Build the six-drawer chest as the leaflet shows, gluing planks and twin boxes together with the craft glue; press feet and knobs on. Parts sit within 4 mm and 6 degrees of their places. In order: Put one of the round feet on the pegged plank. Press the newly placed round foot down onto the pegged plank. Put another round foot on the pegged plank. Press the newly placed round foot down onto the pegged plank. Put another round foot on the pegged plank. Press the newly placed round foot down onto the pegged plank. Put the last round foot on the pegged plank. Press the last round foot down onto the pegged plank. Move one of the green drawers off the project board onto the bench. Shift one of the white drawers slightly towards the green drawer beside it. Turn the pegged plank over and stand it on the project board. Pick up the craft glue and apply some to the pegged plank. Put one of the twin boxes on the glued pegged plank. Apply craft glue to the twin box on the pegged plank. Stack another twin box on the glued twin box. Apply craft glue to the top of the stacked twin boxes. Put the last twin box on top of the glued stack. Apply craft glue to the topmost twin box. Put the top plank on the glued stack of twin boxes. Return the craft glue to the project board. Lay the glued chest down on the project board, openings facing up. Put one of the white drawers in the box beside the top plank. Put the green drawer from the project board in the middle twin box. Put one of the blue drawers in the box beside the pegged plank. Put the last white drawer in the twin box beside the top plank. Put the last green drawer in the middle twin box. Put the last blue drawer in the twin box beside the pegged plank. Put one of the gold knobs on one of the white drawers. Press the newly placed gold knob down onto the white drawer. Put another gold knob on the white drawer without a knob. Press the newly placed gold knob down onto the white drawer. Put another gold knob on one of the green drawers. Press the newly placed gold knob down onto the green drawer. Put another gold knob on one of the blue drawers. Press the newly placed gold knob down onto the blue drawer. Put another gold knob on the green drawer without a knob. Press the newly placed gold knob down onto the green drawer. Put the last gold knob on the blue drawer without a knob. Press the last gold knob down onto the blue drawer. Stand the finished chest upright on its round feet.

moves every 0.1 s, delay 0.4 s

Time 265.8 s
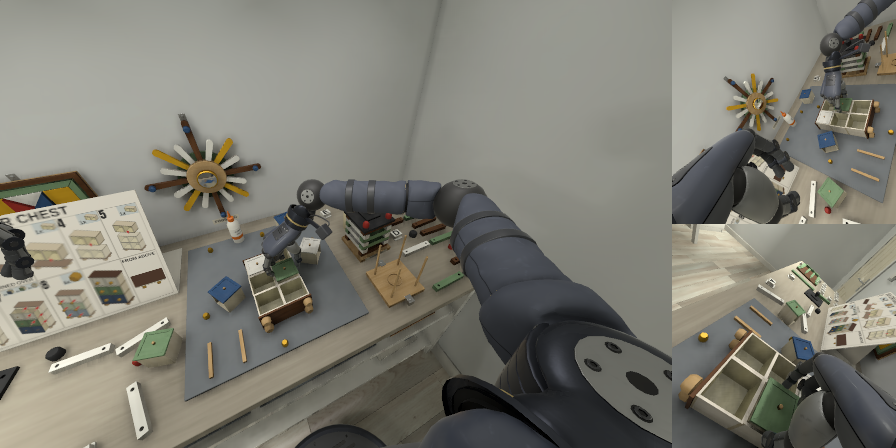C541 R469621348499600499411499454037t515510624i515580625m506545563r490543556l478542550e565564342 L407552291500600500482500402023t515473624i524434626m507434625r490460566l479460559e372528197 E474542

R500500500t500499500i500499500
Rt500498500i500501500
Rt500498500i500503500
Rt500497500i500504500
Rt500496500i500507500m500499503r500499502l500499501
Rt500498500m500499507r500497503l501498505
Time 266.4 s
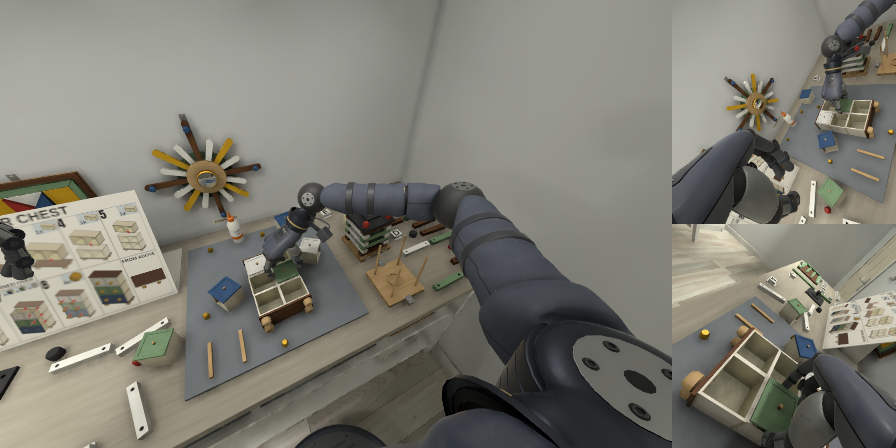C541 R469623348499600500411499454039t515509625i515581625m506545563r490543556l478542550e565565342 L407552291500600500482500402023t515473624i524434626m507434625r490460566l479460559e372528197 E474542

Ri500503500m500498507r500498506l500499504
Rt500501500m500500507r500499504l501498504
Rm500500505r500500503l500499504
Rr500500502l501499504
Rr500500502
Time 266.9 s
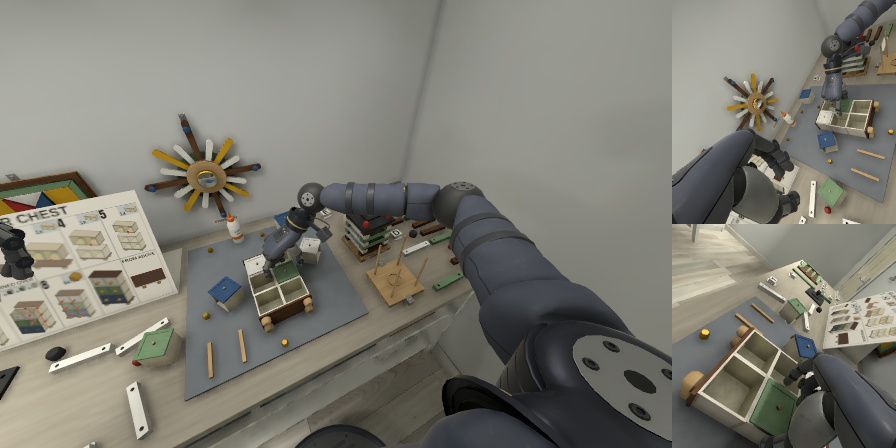C541 R469623348499600500411499454046t515505625i515588625m506544566r490541558l478541552e564565342 L407552291500600500482500402023t515473624i524434626m507434625r490460566l479460559e372528197 E474542

Rr500500502
R500493502500501500500r500500502l500500501
R499481505500503500500r500500502
R498476515500511500500t499499500i500501500
R495482531500522500500e502485501
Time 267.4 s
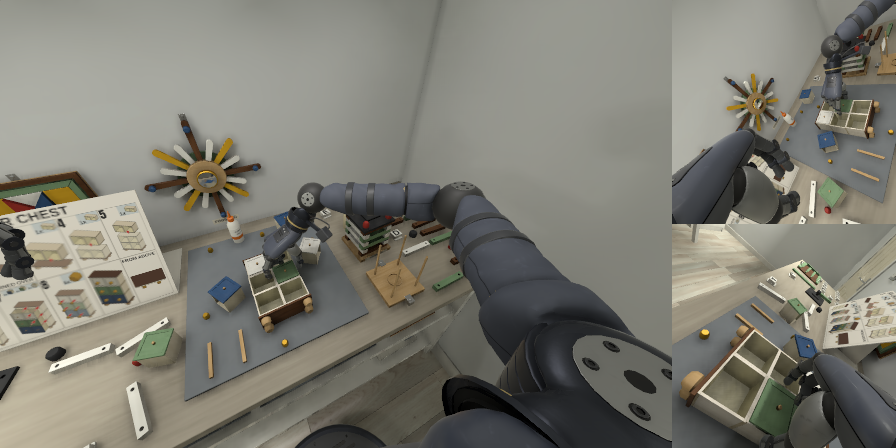C541 R469623348499600500411499454045t515506625i515588625m506543574r490540563l479539558e564565342 L407552291500600500482500402023t515473624i524434626m507434625r490460566l479460559e372528197 E474542

R492490544500531500500t500499500e497484502
R491494550500535500500
R491496551501536500500
R490496551501536501500
R490497551501536501500
